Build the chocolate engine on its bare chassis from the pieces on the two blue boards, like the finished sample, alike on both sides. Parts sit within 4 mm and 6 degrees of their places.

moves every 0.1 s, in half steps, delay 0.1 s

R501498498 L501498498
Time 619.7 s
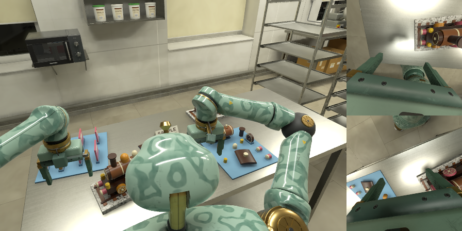C531 R524633396500600500404500472110e594597389 L416633375500600500596500528110e375598318

R501494498 L501492498
R502480496e502476490 L502480496e507470490
R502462495502500501500e504454482 L502464495502500501500e511446481
R501448492e501440477 L503448493e513434480
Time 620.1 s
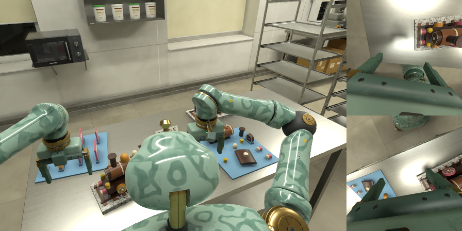C531 R524628396500600501404500472110e594592387 L416629374500600500596500528110e377591316

R502444496e499440478 L502442496e516434483
R499448502e498444480 L499446502e515440487
R499452502e497448481 L499450502e514444489
R501456498e498452484 L501458498e511450490
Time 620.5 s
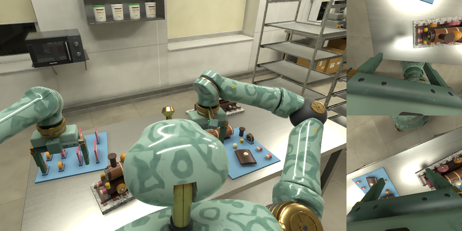C531 R524617395500600501404500472110e593580382 L416618374500600501596500528110e380578313

R503458499e498454484 L501458498e511452490
R500464500e499458487 L500464500e510456493
R499468502e497458488 L499468502e510456493
R499476502e498462490 L499476502e509460495
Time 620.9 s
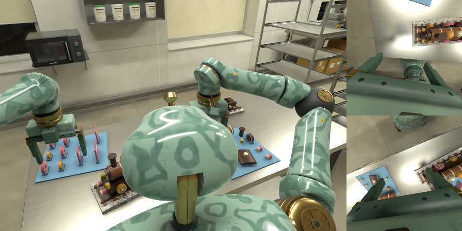C531 R524609395500600501404500472110e593570379 L416610374500600501596500528110e382568311

R499488502500500500500e498476495 L499488502498500499500e505476498
hold
L499502502500500500500
R500498500500500500500
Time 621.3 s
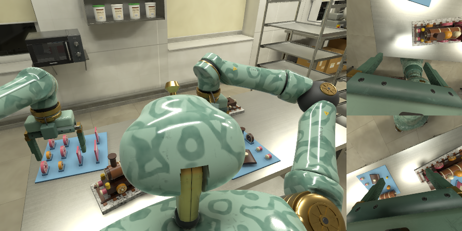C531 R524608396500600500404500472110e593568379 L416609375500600500596500528110e383565311

hold
hold
B502502500
B505506499
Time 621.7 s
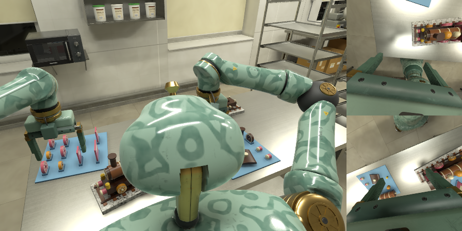C531 R524608396500600501404500472110e593568379 L416608375500600500596500528110e383565311

B510511498
B514516498
B517520497
B520523496
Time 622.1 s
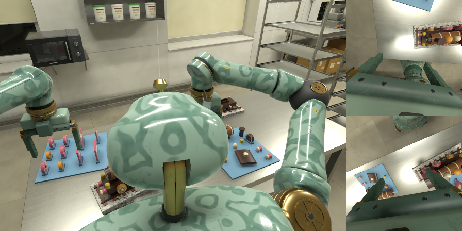C531 R517608400500600501404500472110e586568382 L409608379500600500596500527110e375565316

B522525496
B523526496
B523527496
B522526497
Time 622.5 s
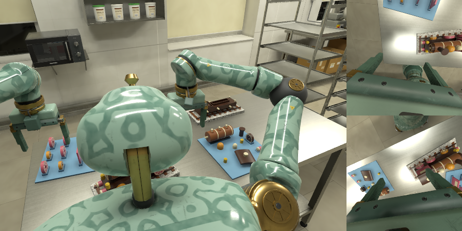C531 R505608406500600500404500474110e574568387 L397609387500600500597500526110e363565324

B521524497
B519522497
B516518497
B512514498
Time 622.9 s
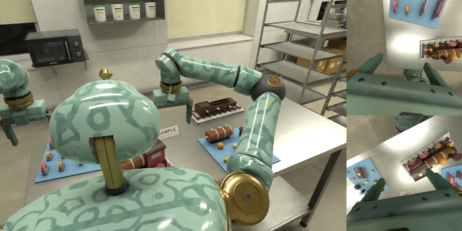C531 R495608411500600500403500474110e563568392 L386609393500600500597500525110e352565330

R503498497 B508509498
hold
hold
hold
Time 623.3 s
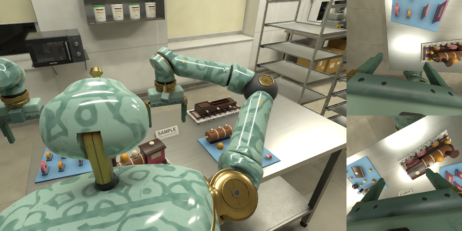C531 R493608412500600500403500475110e561567393 L384608395500600500597500525110e349565332

hold
hold
hold
hold
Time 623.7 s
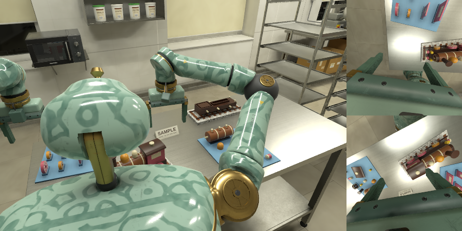C531 R493608412500600500403500475110e561568393 L384609395500600500597500525110e349565332

R511502500500504500460 L498504504500506500460
R524508504500508500460 L495512511500514500460
R545518511500516500460 L494526524500528500460
R564528517500522500460 L492536534500540500473
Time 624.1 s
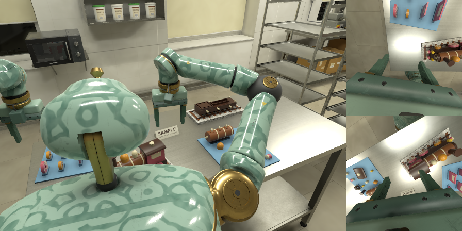C531 R498610414500600501402500481069e566569391 L383611397500600500599500514069e349568335

R584536522500528500465 L488550543500550500500
R594538524500532500500 L485556550502558501500
R598540525501534498500 L482558551502562501500
R599540524501536498500 L482560551502562501500
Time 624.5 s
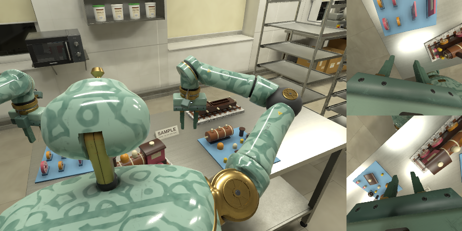C531 R517618419499600501400499504034e580577385 L380623407500600500596500473051e349578343

R599540524500536500500 L481562553502562501500
R600542526500536500500 L483560554503562499500
R600542526499534497500 L484558552503562499500
R601540524499534497500 L481560553502562501500
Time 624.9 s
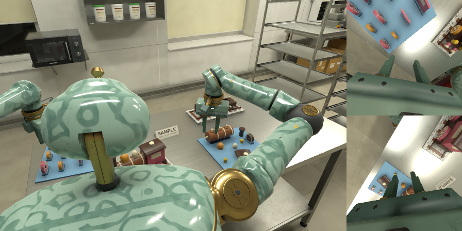C531 R538627425499600500405499530034e590586376 L376637418500600500574500433051e352590351

R598540525501534498500 L481560553502562501500
R598542525501534498500 L484558552502562501500
R600542526501536498500 L486556546502554501500
R600540526501536498500 L488552536502542501500
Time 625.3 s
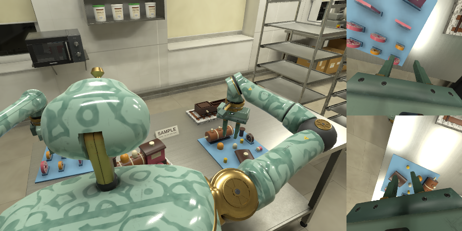C531 R559636430499600500415500553034e596593369 L373650429500600499539499408051e358601359

R601542524501536498500 L492542523502526501500
R600540526501534498500 L496528509504512502500
R600540526501534498500 L499512502
R600540526501534498500
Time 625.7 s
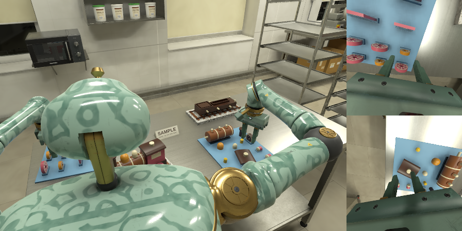C531 R581645436500600500432500573034e598596366 L371656432500600500527500404051e360605361

R597540527503534499500 L500498500500500500500
R597540527503534499500
R585538524501530498500
R568536519501526498500
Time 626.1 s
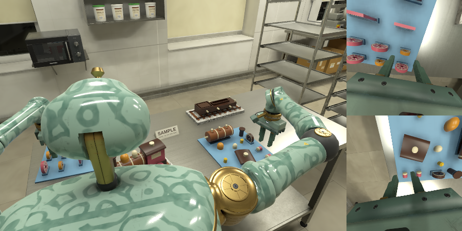C531 R601654441499600500452500588034e596598369 L372656432499600500527500404051e361605361

R540530513503516499500
R516524507503506499500
R503512503
hold
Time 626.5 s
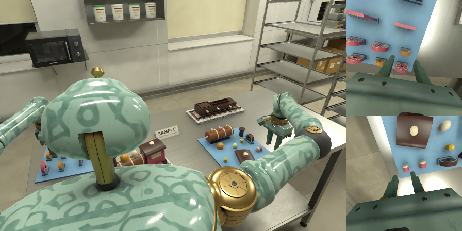C531 R607660443500600500459500591034e595599372 L371656432500600500527500404051e361605361

hold
R500500500
hold
hold
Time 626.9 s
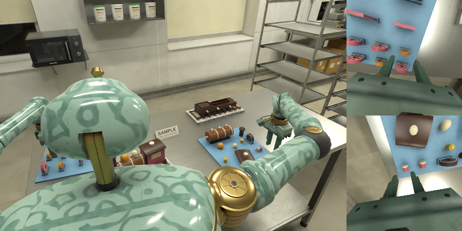C531 R607660443500600500459499591034e595599372 L371656432500600500527500404051e361605361

R498508499 L499510497
R499520502 L497522497
R498538504e494502508 L496540494
R498548504 L496550494
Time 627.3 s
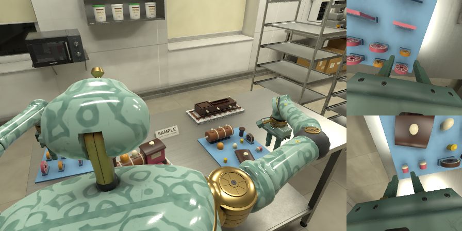C531 R606665444500600500458500591034e594600373 L371661432499600500527500404051e360608360

R499542502 L498546495498500499500
R500528500 L499530497
R500512500 L500514500
hold
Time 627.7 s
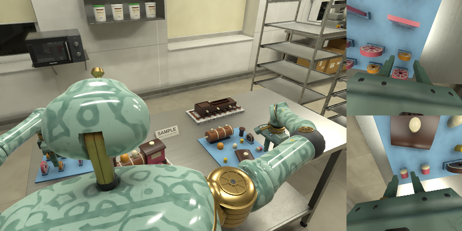C531 R606672444500600500459500591034e593601374 L371668431500600499527499404051e360612360

hold
hold
R501500498
L499498497
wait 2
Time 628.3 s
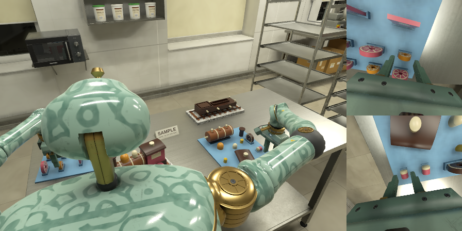C531 R606672444500600500459499591034e593601374 L371668431500600499527499404051e360612360

L501498498
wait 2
R498504499 L500508500
R498510499 L500520500499498502500
R498516499 L501530498
R501518498 L499530497
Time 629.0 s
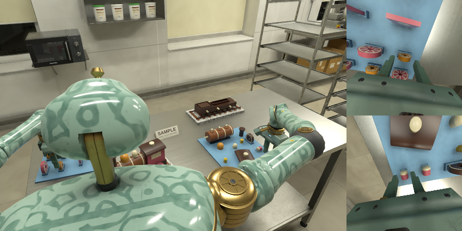C531 R606673444500600500459499591034e593602375 L371671431499600499527499404051e361613360

R501514498 L500522500
R500506500 L500512500
R500502500 L501504498
R501500498502500501482 L501502498502500501481
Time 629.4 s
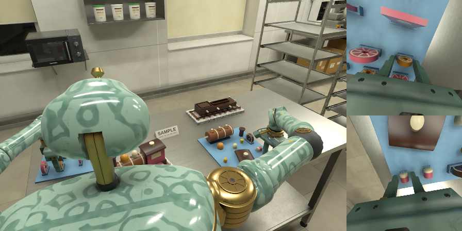C531 R606676444500600500459499591034e593603375 L371676431499600498527499404051e361615360

hold
hold
hold
R500498500 L498496499
R500488500 L498488499
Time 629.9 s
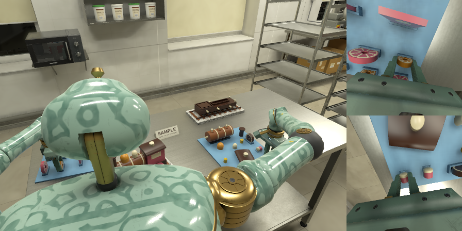C531 R606676444499600501459499591020e593603375 L371676431499600499527500404037e361615360

R498474499 L500476500
R497452497500502500500 L501456498
R493438497 L505440498500498500500
R471442496498508499500 L521436496500488500500
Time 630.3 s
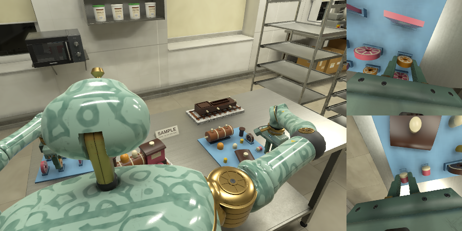C531 R605669444499600501459498591020e595600372 L371669431499600499528500404037e360611360

R447456492498516499500 L542444494498476499500e502460505
R422466490499524502500 L566448494498464499500
R403468488499528502500 L582446492500456500500
R396468487499530502500 L589448491500452500500
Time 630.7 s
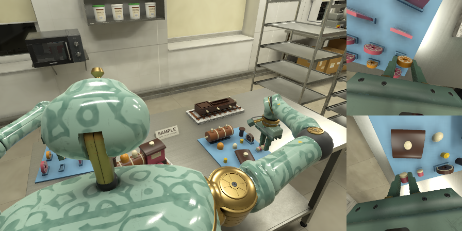C531 R593660443500600501472499596020e596598370 L381657430499600499547500412037e362603362

R392466488499530502500 L591448492501450498500
R390466487499532502500 L591448492499448497500
R390466487500532500500 L589450491499450497500
R393468486499530502500e482484527 L578456492500456500500
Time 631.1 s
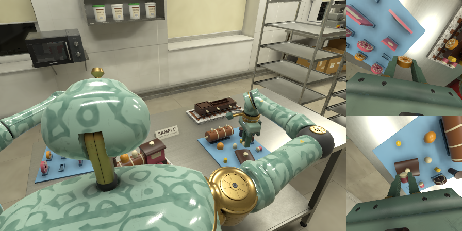C531 R570652440500600501494499600020e595597372 L401646429499600500576500435037e368593366

R391468485499530502500e477480532 L566462494500464500500
R393468486499532502500e475478533 L545472496500474500500
R392468488499532502500 L525484498500484500500
R392466488500530500500 L512492499
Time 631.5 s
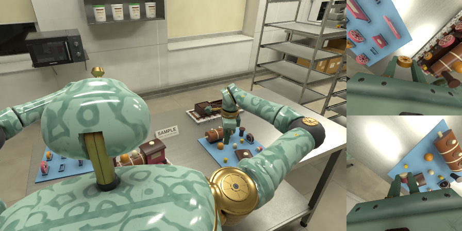C531 R547646437500600500518500598020e589592379 L413639428499600500589501454037e374587368

R395468487500530500500 L503496499501498498500
R405470487501528503500
R422476490501524503500
R442482492499516502500
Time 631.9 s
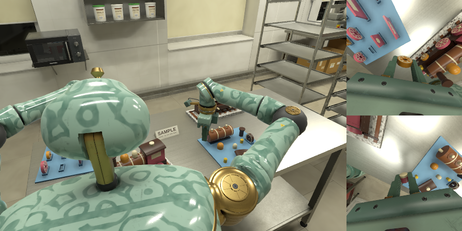C531 R526639434499600501538499593020e580589388 L414639428500600500590500456037e374587368

R465488496500510500500 L501500498
R484494497
hold
hold
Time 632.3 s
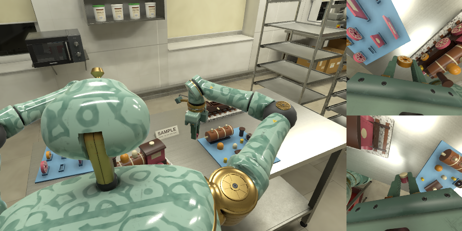C531 R519637433500600501544500590020e578588390 L414639428500600500590500456037e373587368

hold
B499501499
B498505497
B495510493
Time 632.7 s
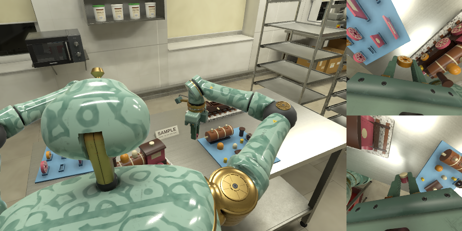C531 R519638433499600501544500590020e577588389 L414639428500600500590500456037e373587368

B492515489
B489521485
B487526481
B485530478
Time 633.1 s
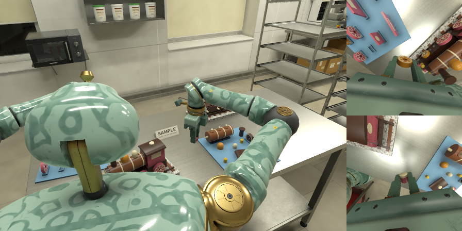C531 R518638425499600501548500588020e574588378 L413639424500600500588500452037e369587366

B483535475
B481539472
B479543470
B477546467
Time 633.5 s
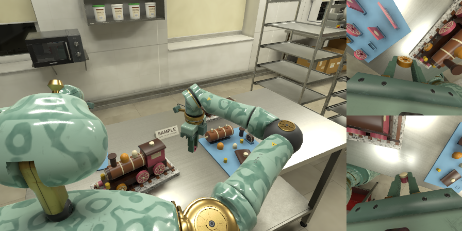C531 R514638409499600501555500584020e567588358 L409639417500600500584500445037e361587363

B476549465
B475551463
B474554462
B473556460
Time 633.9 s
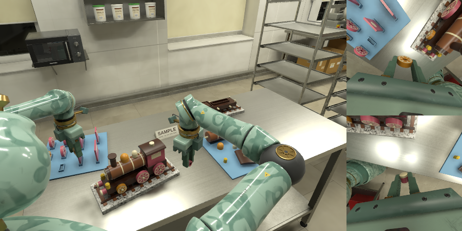C531 R508638389500600501563500577020e554588333 L404639408500600500577500436037e351587360

B473556460
B473556460
B473556460
B473556460
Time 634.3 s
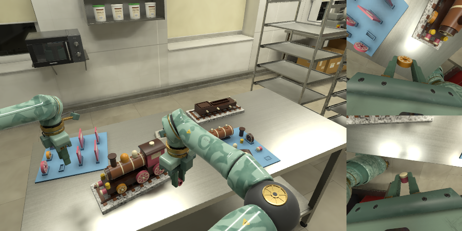C531 R498638368500600501572500569020e537588306 L397639399500600500569500427037e338587357

B474554462
B475552463
B476550464
B478547467
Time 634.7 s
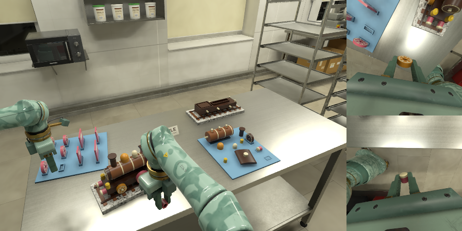C531 R486637349500600501580499561020e519588284 L390639392500600500560500420037e327587357

B478545468
B480540471
B482537474
B484532477
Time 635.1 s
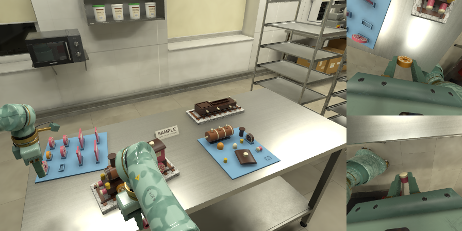C531 R476637335500600501585499553020e502588268 L383639386500600500553500415037e318587357

B486527480
B489522484
B492517488
B494512491
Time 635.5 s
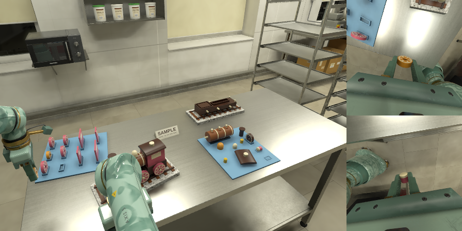C531 R470637328500600501587499549020e493588259 L380639384500600500549500413037e312587358

B496507495
hold
B500503498
B501506496
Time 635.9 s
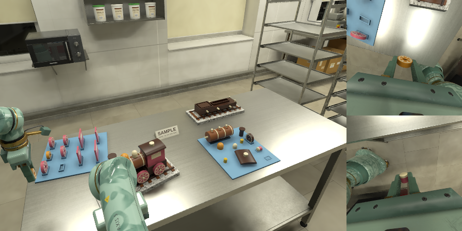C531 R468638327500600501588500548020e490588258 L379639383500600500548500412037e311587358

B501510494
B502514492
B502518489
B503521487
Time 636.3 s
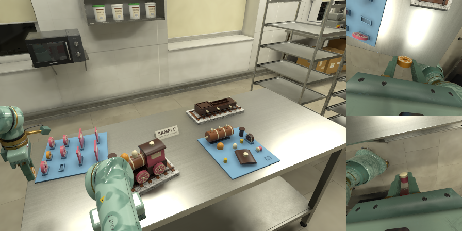C531 R465638327500600501589500546020e486588257 L378639385500600500546500411037e309587362

B503524485
B504528483
B504531480
B504534479
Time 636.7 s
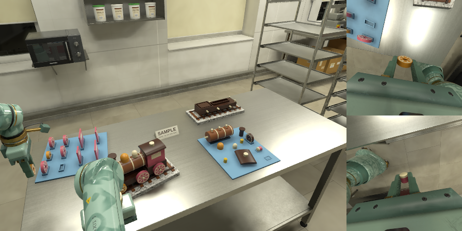C531 R459637327500600501591500541020e476588256 L375639390500600500541500409037e305587370

B505538477
B506541475
B506544472
B506547471
